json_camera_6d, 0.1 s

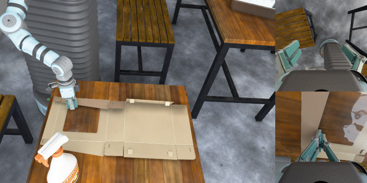R -292 64 1093, -3 70 72, 19 71 -68, 0. L 125 -597 1427, -10 67 74, -15 72 -67, 120. Camera 1610, 10 -66 -74
{"right": {"position": [-0.292, 0.064, 1.093], "rotation": [0.981, -0.119, 0.154, 0.193, 0.709, -0.679], "gripper": 0.000}, "left": {"position": [0.125, -0.597, 1.427], "rotation": [0.983, 0.178, -0.033, -0.154, 0.725, -0.672], "gripper": 0.120}}

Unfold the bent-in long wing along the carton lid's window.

{"right": {"position": [-0.295, 0.068, 1.099], "rotation": [0.961, -0.267, 0.079, 0.252, 0.714, -0.653], "gripper": 0.000}, "left": {"position": [0.127, -0.594, 1.425], "rotation": [0.983, 0.179, -0.031, -0.154, 0.727, -0.669], "gripper": 0.120}}
